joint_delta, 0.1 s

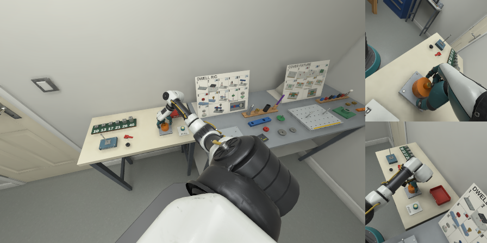R joints 27 31 73 62 -90 -71, 490 -366 47, -1 -1 -100, 41 91 -1, 42, tips 15 7 125, 15 86 126, 6 43 71, -10 40 61, -22 40 56. Torso joints 444. Base. Head -47 49. Camera 45 -63 694, 44 -48 -76, -74 -68 0

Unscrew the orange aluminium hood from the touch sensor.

R382514652422663816499t500500500i500500500m500500502r500500502l501499502 B500500500
